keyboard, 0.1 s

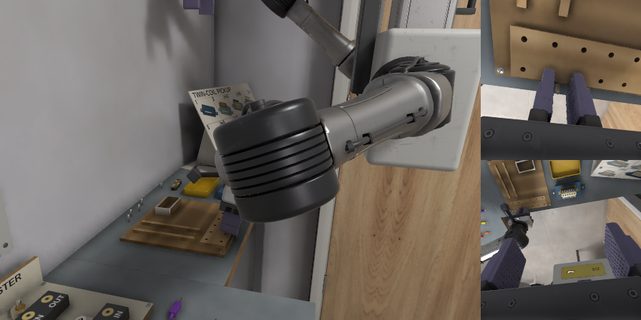R -101 -106 862, 0 100 0, 22 0 98, 94. L -10 348 622, -20 98 4, 22 0 98, 18. Base. Camera 381, 1 31 95, 100 -3 0

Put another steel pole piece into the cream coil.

L> f1 x18
